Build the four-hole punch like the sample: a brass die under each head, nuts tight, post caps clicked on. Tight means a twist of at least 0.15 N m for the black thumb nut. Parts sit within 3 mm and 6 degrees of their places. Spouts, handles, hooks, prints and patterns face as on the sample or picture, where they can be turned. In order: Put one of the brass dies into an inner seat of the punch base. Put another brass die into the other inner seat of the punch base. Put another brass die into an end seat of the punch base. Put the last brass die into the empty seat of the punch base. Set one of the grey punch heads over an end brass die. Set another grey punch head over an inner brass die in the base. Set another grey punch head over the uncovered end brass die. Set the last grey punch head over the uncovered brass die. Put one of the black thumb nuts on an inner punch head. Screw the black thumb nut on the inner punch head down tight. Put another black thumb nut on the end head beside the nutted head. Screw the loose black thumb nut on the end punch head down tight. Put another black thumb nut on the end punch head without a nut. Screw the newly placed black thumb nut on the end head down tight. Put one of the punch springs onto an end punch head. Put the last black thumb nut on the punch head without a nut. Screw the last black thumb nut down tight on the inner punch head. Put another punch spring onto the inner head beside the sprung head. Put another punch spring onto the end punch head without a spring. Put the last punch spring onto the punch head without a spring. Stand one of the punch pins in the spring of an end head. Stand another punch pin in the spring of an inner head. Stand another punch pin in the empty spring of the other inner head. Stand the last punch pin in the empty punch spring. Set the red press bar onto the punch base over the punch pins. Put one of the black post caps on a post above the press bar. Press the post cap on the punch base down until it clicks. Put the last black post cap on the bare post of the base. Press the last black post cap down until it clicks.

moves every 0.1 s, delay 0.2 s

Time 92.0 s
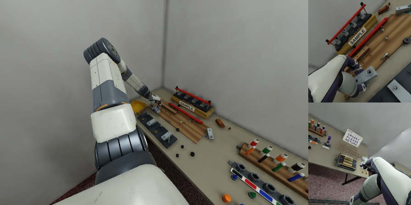C536 R615543141500600500592500539096t515488623i521606624m504606625r487607622l472604602e555559097 L503629408500600500409500458025t515474624i524434626m507434625r490458556l478458551e452522352 E567536

L492499497499520500500
L492500497499519500500
L492500497500519500500
L492500497500519500500
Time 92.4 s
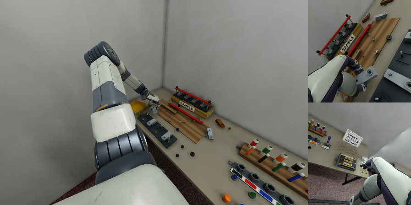C536 R615543141500600500592500539096t515488623i521606624m504606625r487607622l472604602e555559097 L500629407500600500401500486025t515474624i524434626m507434625r490458556l478458551e452525354 E567536

L492499497500520500500
L492499496500519500500
L492500496500519500500
L491500496500520500500
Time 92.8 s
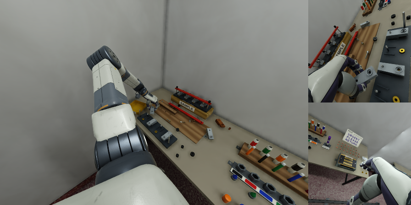C536 R615543141500600500592500539096t515488623i521606624m504606625r487607622l472604602e555559097 L497629405500600500401500514025t515474624i524434626m507434625r490458556l478458551e452529355 E567536

L491500497500520500500
L490500496500519500500
L490501496500519500500
L489501495500520501500
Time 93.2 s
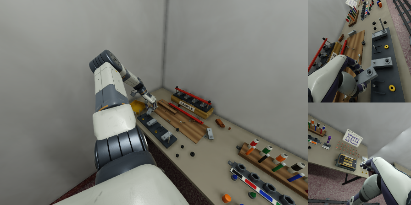C536 R615543141500600500592500539096t515488623i521606624m504606625r487607622l472604602e555559097 L493629404500600500409500541025t515474624i524434626m507434625r490458556l478458551e452533357 E567536

L489501495500519501500
L488501495500518500500
L488502495499516500500
L489503495499513500500
